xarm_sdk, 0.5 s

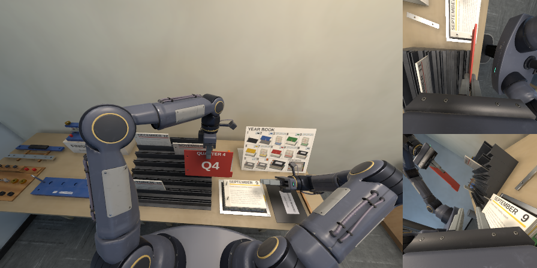R 379 -291 958, 3 100 -8, 55 -8 -83, 28. L 406 -9 1120, -28 1 -96, -96 0 28, 2. Base. Camera 55 2 1595, 71 4 -70, 5 -100 0
right.set_servo_cartesian([379.1, -291.3, 957.8, -95.6, -33.4, 1.6])
right.set_gripper_position(214)
left.set_servo_cartesian([405.6, -9.3, 1120.2, 163.9, 0.4, -90.2])
left.set_gripper_position(18)
base.move(0.0, 0.0, 0.0)

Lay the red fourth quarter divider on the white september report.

right.set_servo_cartesian([384.1, -250.0, 1012.5, -93.1, -54.8, 1.8])
left.set_servo_cartesian([405.1, -53.4, 1118.1, 160.0, 0.2, -90.2])
left.set_gripper_position(0)
